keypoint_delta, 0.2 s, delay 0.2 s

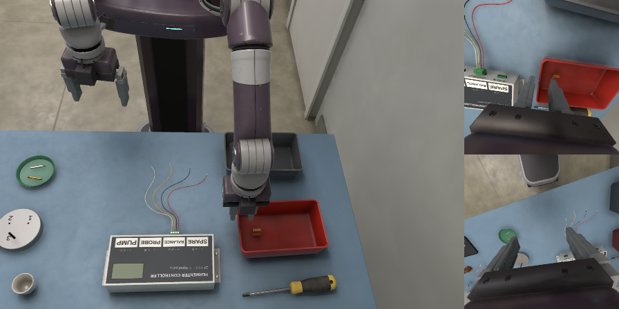R -238 634 570, 0 100 0, 100 0 -7, 94. L 85 771 365, 1 100 -3, 100 -1 5, 30. Camera 868, 7 83 56, 100 -8 0

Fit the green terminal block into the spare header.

R499500499500501501500500501 L399503491501499487501498487
